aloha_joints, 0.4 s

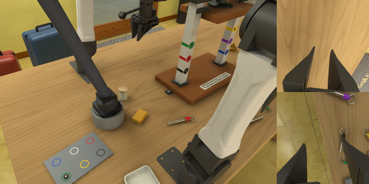R joints -10 9 99 77 88 -10, 304 -344 108, -8 4 -100, 0 100 4, 75. L joints 6 7 103 72 92 6, 308 273 99, -3 3 -100, 1 100 3, 33. Camera -194 -394 465, 48 61 -64, 80 -60 3
[0.109, 0.114, 1.796, 1.262, 1.597, 0.099, 0.45, -0.167, 0.157, 1.724, 1.348, 1.544, -0.174, 1.00]

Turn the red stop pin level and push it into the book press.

[0.559, -0.176, 2.092, 1.214, 1.740, 0.459, 0.45, -0.167, 0.157, 1.724, 1.348, 1.544, -0.174, 1.00]
